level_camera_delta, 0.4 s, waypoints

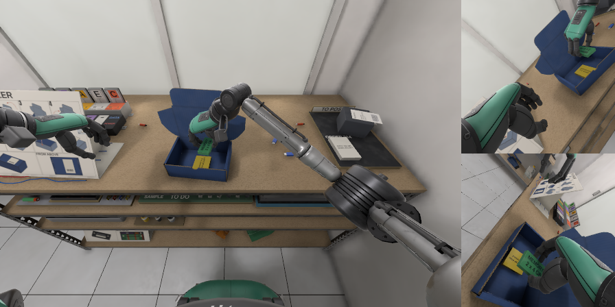R -84 391 409, 4 98 20, -98 1 18, 34, tips 15 20 124, 23 69 125, 6 68 126, -10 42 56, -22 42 51. L -360 321 318, 5 99 13, -34 14 -93, 30, tips 15 -24 124, 21 -69 125, 4 -70 125, -12 -70 122, -28 -72 110. Base. Head 0 42. Camera 1335, 0 73 68, 100 0 0

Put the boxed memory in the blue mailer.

R472507504500493501485t501517496i499492498m500490497r500499501l500500500 L500500500500500500501t500500500i500500500m500500500r500500500l500500500 B500500500
